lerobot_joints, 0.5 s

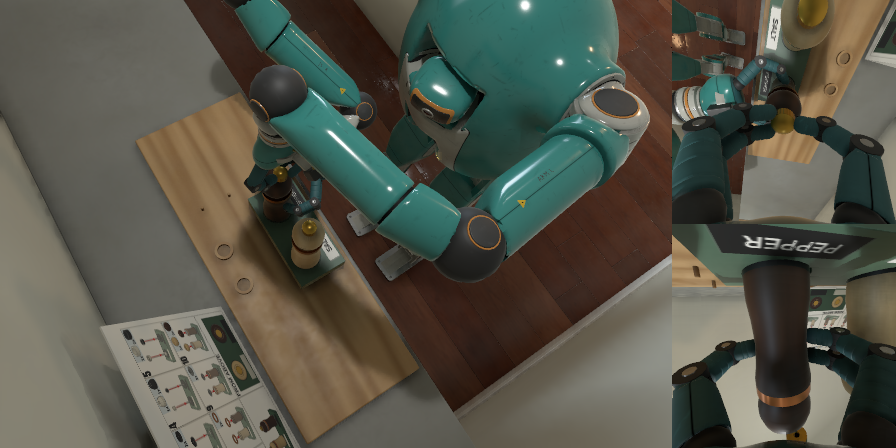R joints 95 34 -112 126 -8 -95 33, 476 -7 102, 93 25 -26, -25 97 1, 44, tips 0 -33 131, 12 28 130, -12 28 130. L joints 107 36 -70 87 -81 96 85, 465 0 216, 0 1 -100, 99 17 0, 17, tips 0 18 129, 12 -16 131, -12 -16 131. Torso joints 466. Base. Camera 647 326 1010, -25 -24 -94, -84 54 9
{"right_j1.pos": 95.0, "right_j2.pos": 33.7, "right_j3.pos": -112.0, "right_j4.pos": 125.8, "right_j5.pos": -7.6, "right_j6.pos": -95.3, "right_j7.pos": 33.2, "right_grip.pos": 35, "right_thumb_x.pos": 0.0, "right_thumb_y.pos": -33.4, "right_thumb_z.pos": 131.1, "right_index_x.pos": 11.5, "right_index_y.pos": 27.7, "right_index_z.pos": 130.2, "right_middle_x.pos": -11.5, "right_middle_y.pos": 28.5, "right_middle_z.pos": 130.3, "left_j1.pos": 107.1, "left_j2.pos": 35.8, "left_j3.pos": -69.8, "left_j4.pos": 87.5, "left_j5.pos": -81.4, "left_j6.pos": 96.0, "left_j7.pos": 85.1, "left_grip.pos": 13, "left_thumb_x.pos": 0.0, "left_thumb_y.pos": 17.9, "left_thumb_z.pos": 128.8, "left_index_x.pos": 11.5, "left_index_y.pos": -15.5, "left_index_z.pos": 130.7, "left_middle_x.pos": -11.5, "left_middle_y.pos": -16.0, "left_middle_z.pos": 131.0, "t1.pos": 466.4, "forward.pos": 0.0, "left.pos": 0.0, "turn_left.pos": 0.0}

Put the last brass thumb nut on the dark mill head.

{"right_j1.pos": 95.0, "right_j2.pos": 33.7, "right_j3.pos": -112.0, "right_j4.pos": 125.8, "right_j5.pos": -7.6, "right_j6.pos": -95.3, "right_j7.pos": 33.2, "right_grip.pos": 23, "right_thumb_x.pos": 0.0, "right_thumb_y.pos": -25.9, "right_thumb_z.pos": 128.6, "right_index_x.pos": 11.5, "right_index_y.pos": 21.7, "right_index_z.pos": 128.4, "right_middle_x.pos": -11.5, "right_middle_y.pos": 21.6, "right_middle_z.pos": 128.4, "left_j1.pos": 107.0, "left_j2.pos": 33.8, "left_j3.pos": -70.3, "left_j4.pos": 85.5, "left_j5.pos": -82.4, "left_j6.pos": 95.0, "left_j7.pos": 84.8, "left_grip.pos": 1, "left_thumb_x.pos": 0.0, "left_thumb_y.pos": 13.3, "left_thumb_z.pos": 127.0, "left_index_x.pos": 11.5, "left_index_y.pos": -11.6, "left_index_z.pos": 129.4, "left_middle_x.pos": -11.5, "left_middle_y.pos": -11.9, "left_middle_z.pos": 128.9, "t1.pos": 466.5, "forward.pos": 0.0, "left.pos": 0.0, "turn_left.pos": 0.0}
